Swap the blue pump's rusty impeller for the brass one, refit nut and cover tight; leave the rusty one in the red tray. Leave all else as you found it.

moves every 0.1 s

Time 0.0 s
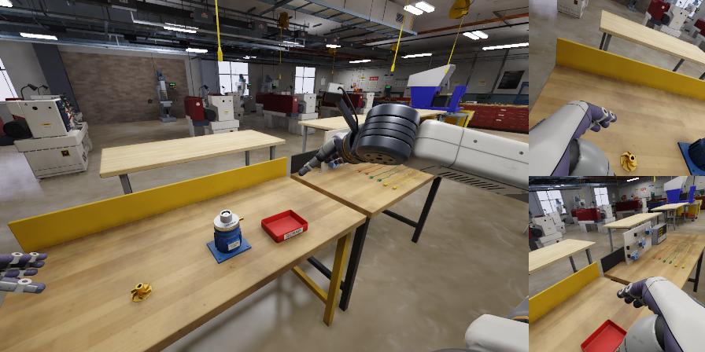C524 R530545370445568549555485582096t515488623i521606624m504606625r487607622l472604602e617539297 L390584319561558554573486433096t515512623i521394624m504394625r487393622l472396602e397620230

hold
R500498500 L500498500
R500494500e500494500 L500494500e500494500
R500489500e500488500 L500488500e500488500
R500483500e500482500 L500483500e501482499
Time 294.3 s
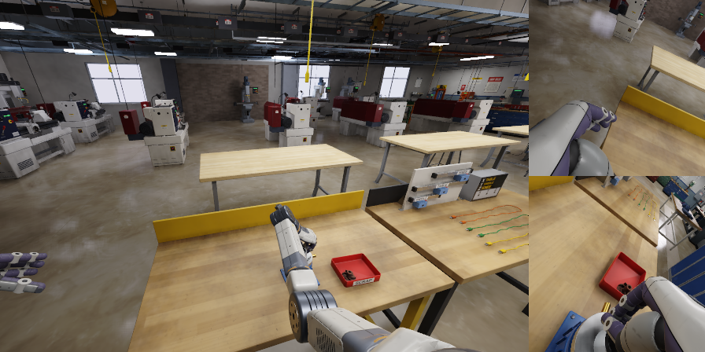C525 R540659414501600504597498525000t532552617i524553626m506560627r490543556l478541551e526621323 L389584319560559554573486433096t515512623i521394624m504394625r487393622l472396602e396620230

R484480492498499502500t489517490m498476487
R482474491497499502500i494478490
R482476490
Rt489518490
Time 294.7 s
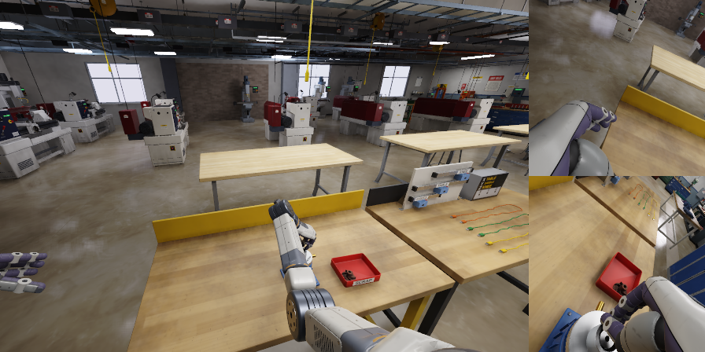C525 R536652411499600501597501525000t531552618i523551625m506546621r490543556l478541551e524620323 L389584319560559554573486433096t515512623i521394624m504394625r487393622l472396602e396620229

Rm499490494
Rt490519490m500500502
hold
Ri496481491m500501501
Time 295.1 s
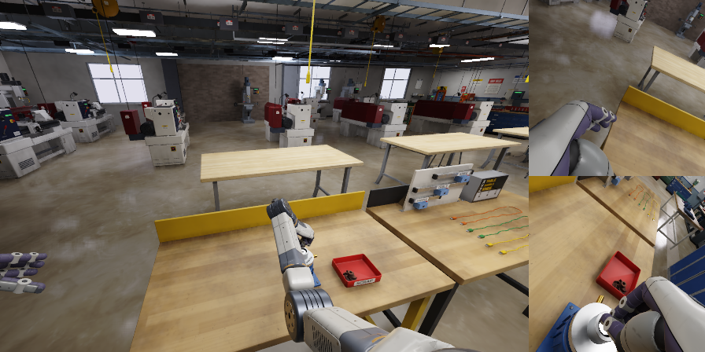C524 R536651411499600501597501525000t531552618i522551625m505537617r490543556l478541551e526620324 L390584319561558554573486433096t515512623i521394624m504394625r487393622l472396602e398620231

Rt489512494i497486494m500502502r500501498l500501498
Rt488504498i497490497m501505504
Rt487496501i499494499m501509506r500501498
Rt488489503i502498500m501510506l500501499
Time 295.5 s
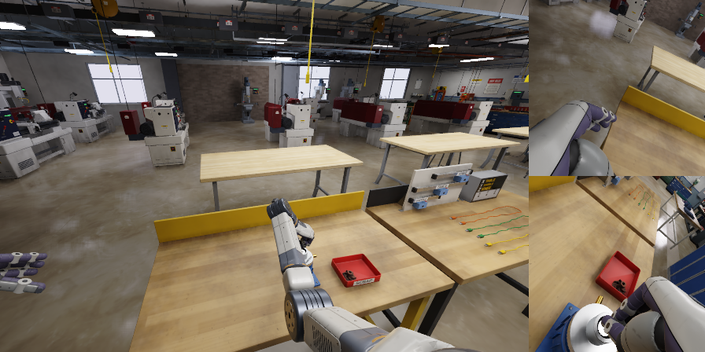C524 R536650411499600501597501525000t528549619i520552626m505542621r490544554l478542549e525620324 L390584319561558554573486433096t515512623i521394624m504394625r487393622l472396602e398620231

Rt489491502m501507503r500499502l501499502
Rt490493501i501499500r500498504l501498503
Rr500498505l501498504
Rt499508497i498495498m500497498r500499504l501499503
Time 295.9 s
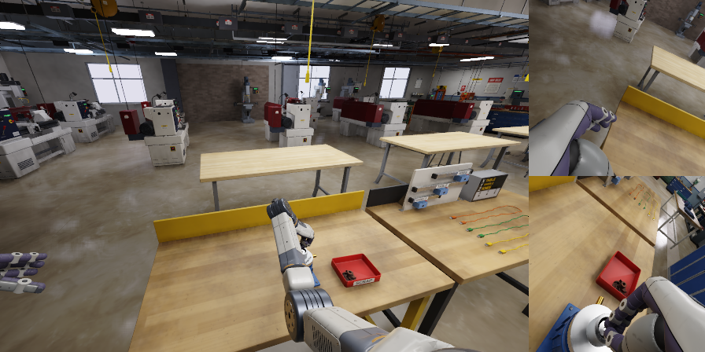C524 R536651411499600501597501526000t518539621i522552626m506549624r490542557l478541552e525620324 L390584319560559554573486433096t515512623i521394624m504394625r487393622l472396602e397620230

Rt502522491i497487495m499490495
Rt504531484i495483492m498486491r500500499l500501500
Rt504529483r499501498l500501498
Ri495484492m498490493r499501497
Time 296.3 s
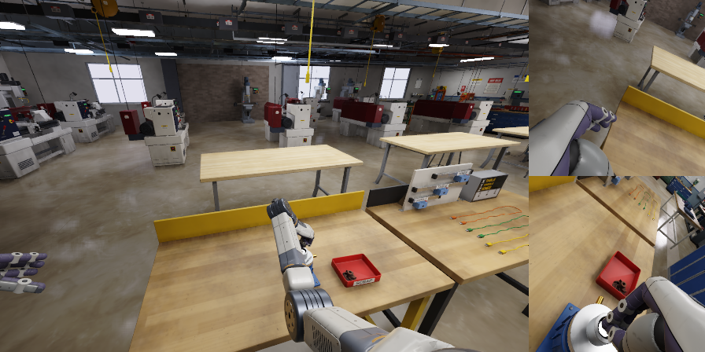C524 R536651411499600501597501526000t517549618i527548625m505540618r490542558l478541553e525620324 L390584319561558554573486433096t515512623i521394624m504394625r487393622l472396602e397620230

Rt504520486i491490495m499497498
Rt503511492i494496498m500503502r500499500
Rt500487501i498513503m501522507r500500502l500500501
Rt501465504i503527504m502539511r500498507l501498506
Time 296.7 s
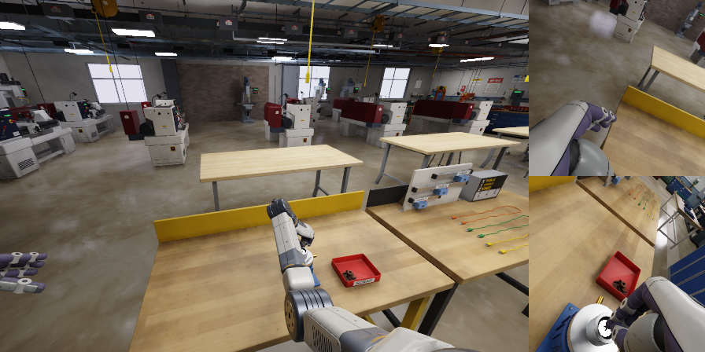C524 R536651411499600501597501526000t515549617i521554626m505538615r490542558l478541552e525620324 L390584319561558554573486433096t515512623i521394624m504394625r487393622l472396602e397620230

Rt500459504i503534502m500538511r500499505l500498504
Rt498468503i501523500m499527503l500499503
Rt499487501m499512500r500500502l500500502
Ri500501498
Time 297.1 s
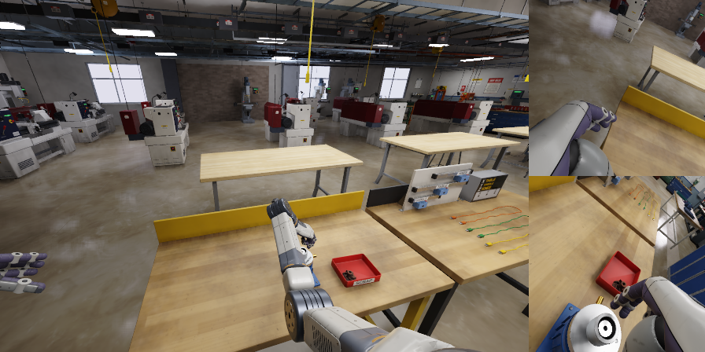C524 R536651411499600501597501526057t515510622i523584628m505580626r490541563l478540557e525620324 L390584319561558554573486433096t515512623i521394624m504394625r487393622l472396602e397620230

Ri500499499m501502500r500500502
Rt500501501i500499499r500500502l500500502
Ri500499499
Rt500502501l501500501
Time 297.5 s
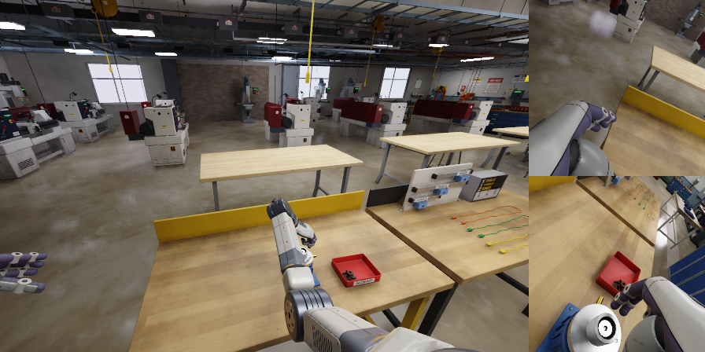C524 R536651411499600501597501526057t515510623i523582627m506582626r490541565l478539559e525620324 L390584319561558554573486433096t515512623i521394624m504394625r487393622l472396602e397620230

hold
Rt500501501
Rt500501501i500499499
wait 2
R502505500
R503511500
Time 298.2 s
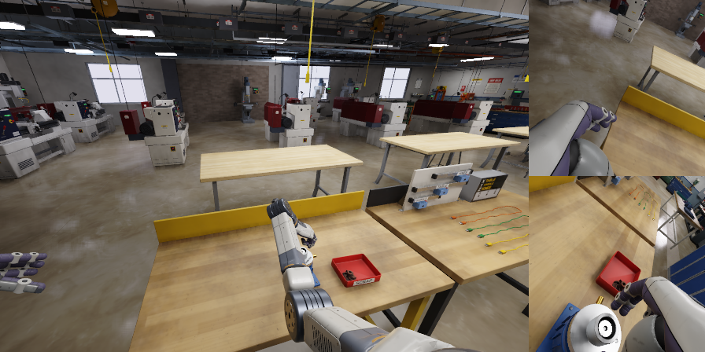C524 R536651411499600501597501526054t515512624i523581625m506582626r490541566l479540559e525621324 L390584319561558554573486433096t515512623i521394624m504394625r487393622l472396602e397620230

R505517500
R505518501500501499500
R505516501
R503511501
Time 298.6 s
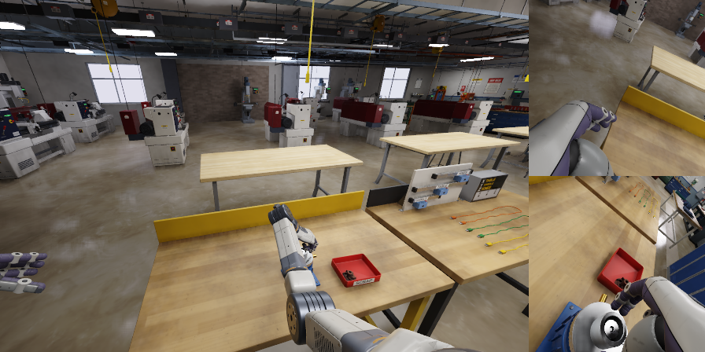C524 R538657411500600500597500525054t515512624i523581625m506582626r490541566l479540559e526622323 L390584319561558554573486433096t515512623i521394624m504394625r487393622l472396602e397620230

R502506500
hold
hold
hold
hold
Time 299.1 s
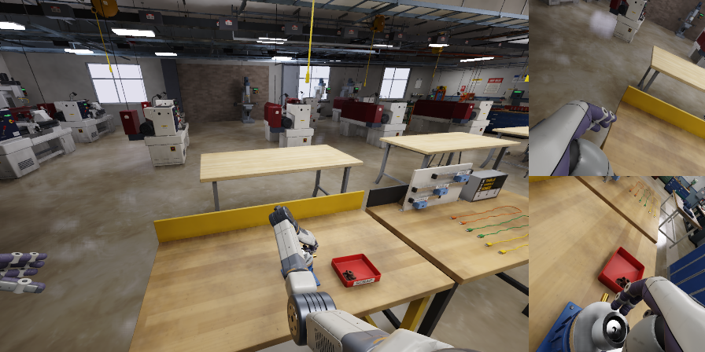C524 R539659411500600501597500525054t515512624i523581625m506582626r490541566l479540559e527622323 L390584319561558554573486433096t515512623i521394624m504394625r487393622l472396602e397620230

R500500500499498500500t500504500i500496500m500495499
R500500500499495500500t501509500
R500500500500488500500t500504500
R500500500500480500500t501512498i500494499m500494498r500500499l500500499
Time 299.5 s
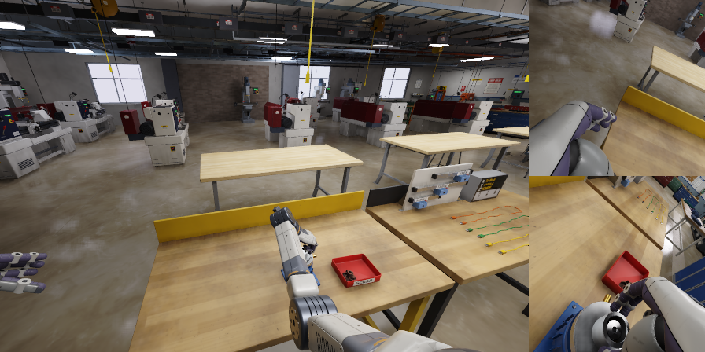C524 R539659411500600500594500535045t515518624i523577625m506577625r490541566l479540559e528623321 L390584319561558554573486433096t515512623i521394624m504394625r487393622l472396602e397620230

R500500500500469500500t500498500i501500500m501500500r500499500l500499500
R501500500500462500500i500501500
R502500499501466500500t499495500
R501500500501475500500t499498500i500501500
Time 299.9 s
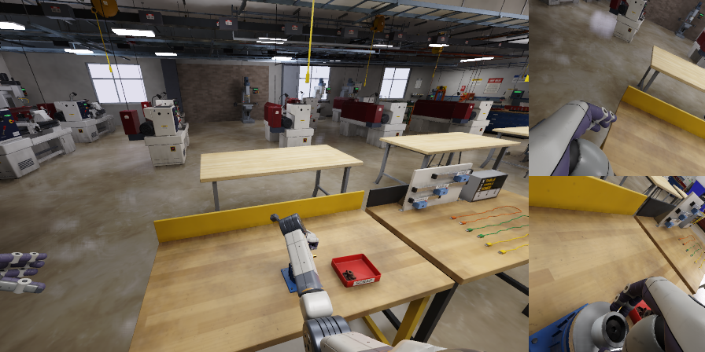C524 R539659411500600500568500573046t515516624i523577625m507577625r490540566l479539559e535631314 L390584319561558554573486433096t515512623i521394624m504394625r487393622l472396602e397620230

R500500500500487500500
Rt500501500
hold
hold
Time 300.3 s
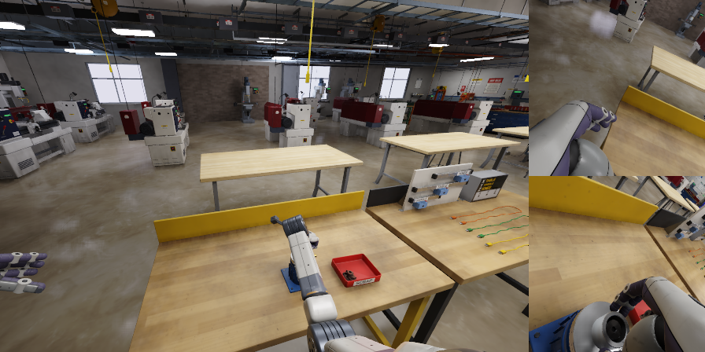C524 R539659411500600500563500578046t515516624i524577625m507577625r490540566l479539559e537633313 L390584319561558554573486433096t515512623i521394624m504394625r487393622l472396602e397620230

hold
Rt500505500i500495500m500495500
hold
Ri500495500
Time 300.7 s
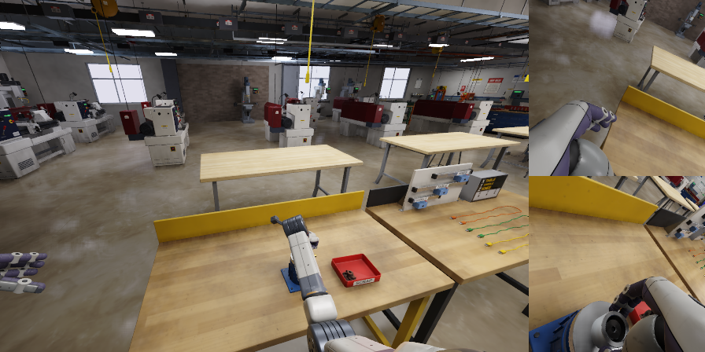C524 R539659411500600500563500578040t515518624i524573625m507573625r490540566l479539559e537633313 L390584319561558554573486433096t515512623i521394624m504394625r487393622l472396602e397620230

Rt500499500i500496500m500495500
Rt500501500i500499500m499500500
Rt501515497i499494499m499494498r500501499l500501499
Rt503531492i498488497m499488496r500500497l501500498
Rt504539487i498482495m500483494l501500497
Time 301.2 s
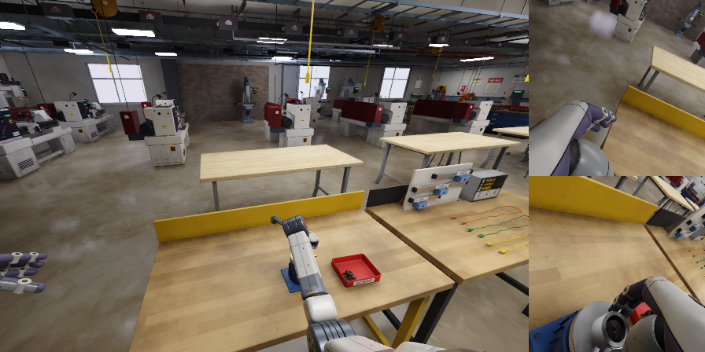C524 R539659411500600500563500578037t514519624i524572625m506571625r490540565l479539559e537633313 L390584319561558554573486433096t515512623i521394624m504394625r487393622l472396602e397620230

R500500500500503500500r500500497l501501497
R500500501500508500500t505538486i498480494m500482493r500500497l501500497
R500500501500512500500r500500497l500500498
R500500501500513500500r500500497l500500498
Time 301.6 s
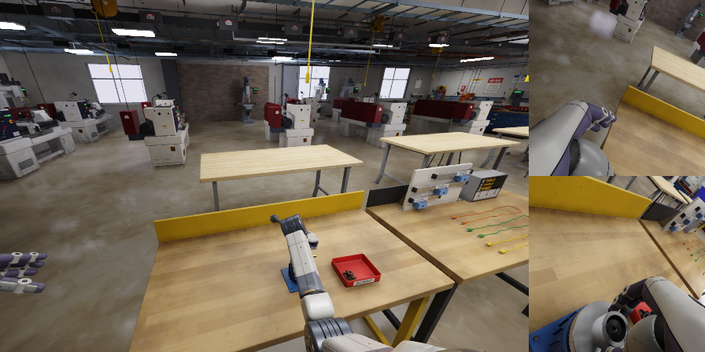C524 R539659411500600500568500573035t512521624i524571625m507571625r490540561l479539555e535632314 L390584319561558554573486433096t515512623i521394624m504394625r487393622l472396602e397620230

R500500500500513500500t508538486r500501497l500500498
R500500500500514500500
R501500499500514500500t513538486i497482495m498480493r500501498l500501498
R501500499500515500500
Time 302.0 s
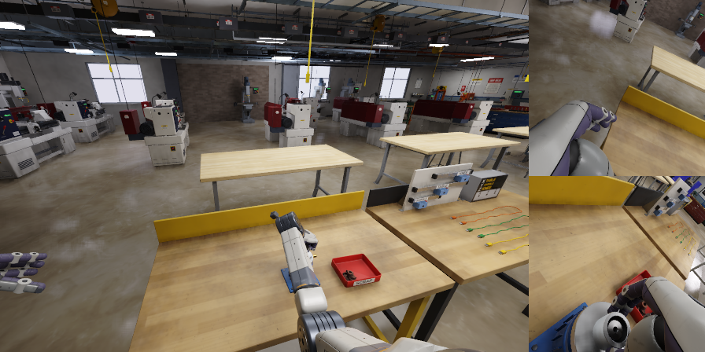C524 R538659412500600500581500559034t506522623i525569625m508572625r490541558l479540553e532629316 L390584319561558554573486433096t515512623i521394624m504394625r487393622l472396602e397620230

R501500499500513500500t517538486r500501498
R501500498500510500500
R502500497500507500500t516538486i496484495m497478492r500501499l500501499
R502500497499506500500
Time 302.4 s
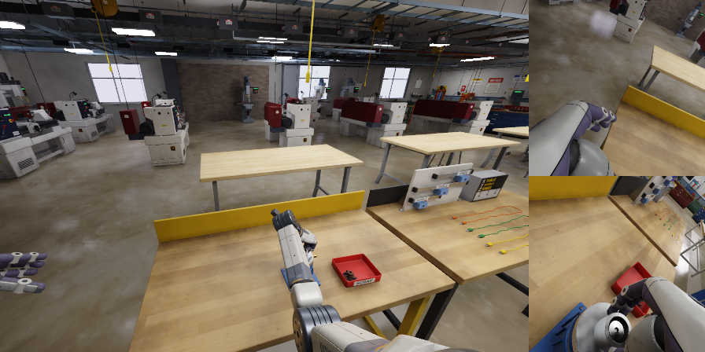C525 R538659412500600501587500549034t508522624i525569625m508573625r490542556l478540552e530627318 L390585319561558554573486433096t515512623i521394624m504394625r487393622l472396602e398620230

R502500497499506500500t517538485r499502499
R500499500501498500500
R500499500501497500500t518538485i496483495m500480492
hold
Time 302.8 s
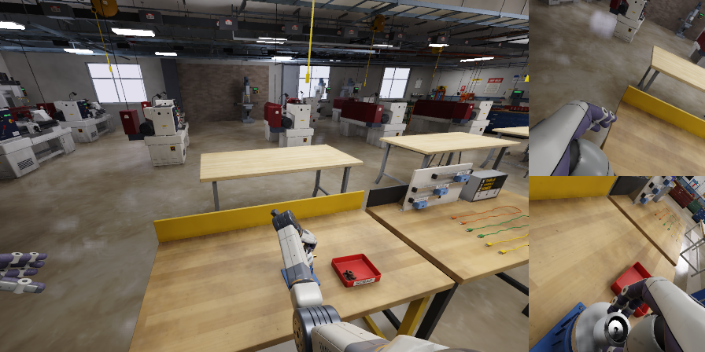C524 R538659412500600501587500549034t511522624i525570625m504572625r490543556l478541551e530627318 L390584319561558554573486433096t515512623i521394624m504394625r487393622l472396602e397620230

hold
hold
Rt508520495i497491498m501490497
R501498500t499500500i500500501m500499500
Rt500498500i500502500m500502500
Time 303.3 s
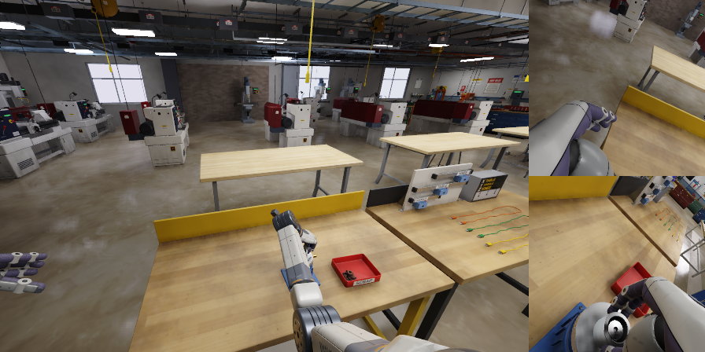C524 R538659412500600501587500549036t513520624i525570626m505572626r490543556l478541551e530627318 L390584319561558554573486433096t515512623i521394624m504394625r487393622l472396602e397620230

R500497500500501500500t500496500i500504500m499504500
R500492500500497500500t501491499i500510499m500510499r500499502l500499501
R500484499500491500500t502482499i499519499m501517499r501496504l501497503
R500473497501482500500t502486500i499515500m502513500r500499505l501498505
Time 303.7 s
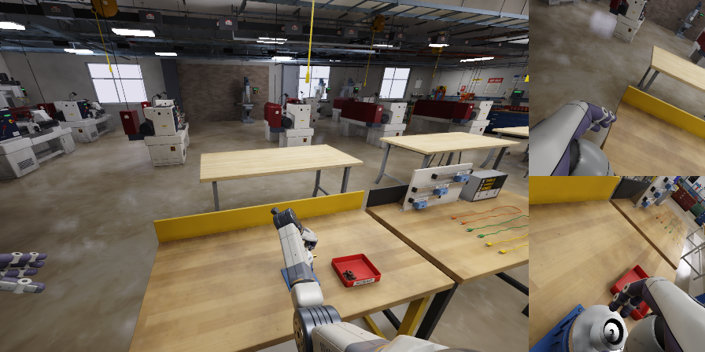C524 R538656412500600501585500553056t513510624i525581625m505582625r490542557l478540552e530628318 L390584319561558554573486433096t515512623i521394624m504394625r487393622l472396602e397620230

R500465494504473499500t502493500r500499503
R501464484509467498500r500501505
R502470474514464497500t500501500l500501503
R502476465517463495500e544532448
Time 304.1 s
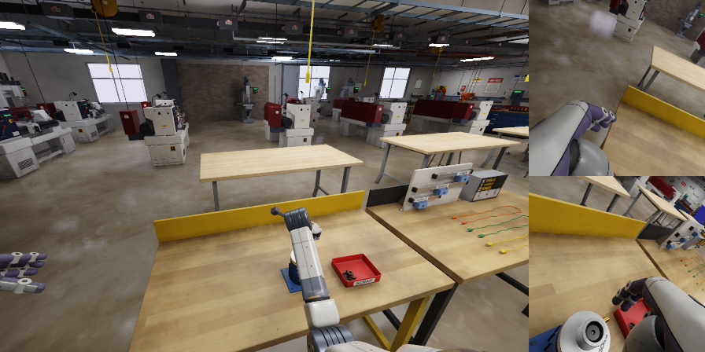C524 R539643407500599512556490582071t515503624i524590625m506590626r490541563l478539556e539636308 L390584319561558554573486433096t515512623i521394624m504394625r487393622l472396602e397620230

R502481461519463493500r500500502l500500502e552527443
R502483460517467492500l500500501e553519445
R502484461514471492500r500499501l500500501
R501487469509478493500r500499501l501500501
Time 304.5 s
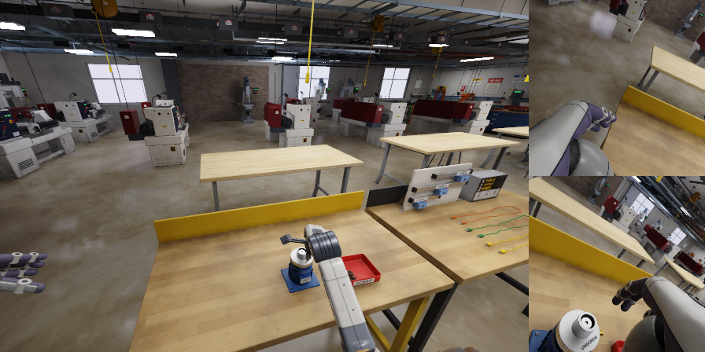C524 R539636394500594533516467593071t515504624i524590625m506590626r490541565l478540558e559644287 L390584319561558554573486433096t515512623i521394624m504394625r487393622l472396602e397620230

R501491478504486495500
R500495489501494498500
hold
hold
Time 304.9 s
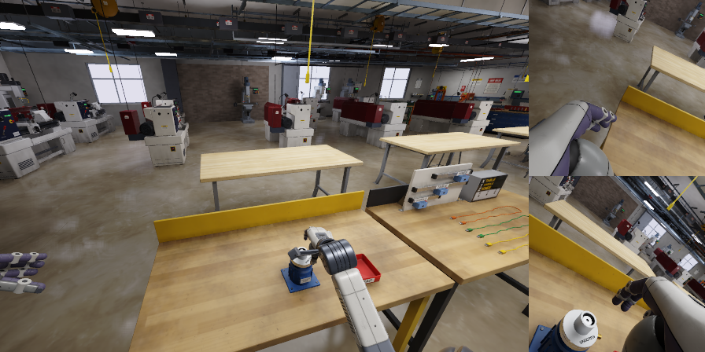C524 R539632386499592539498461592071t515504624i524590625m506590626r490540566l479539559e566644282 L390584319561558554573486433096t515512623i521394624m504394625r487393622l472396602e397620230

hold
hold
hold
hold
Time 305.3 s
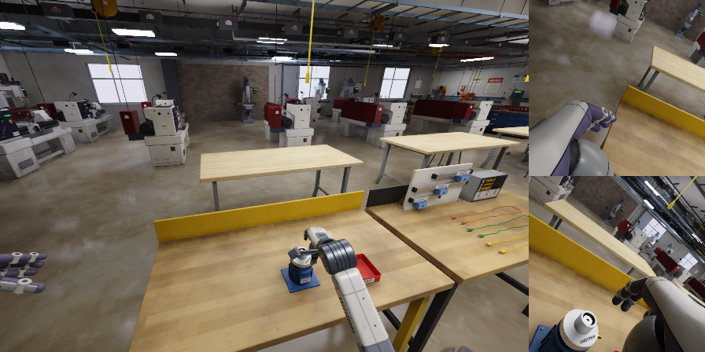C524 R540632386499592539499461592071t515504624i524590625m506590626r490540566l479539559e566644282 L390584319561558554573486433096t515512623i521394624m504394625r487393622l472396602e397620230

hold
hold
hold
hold
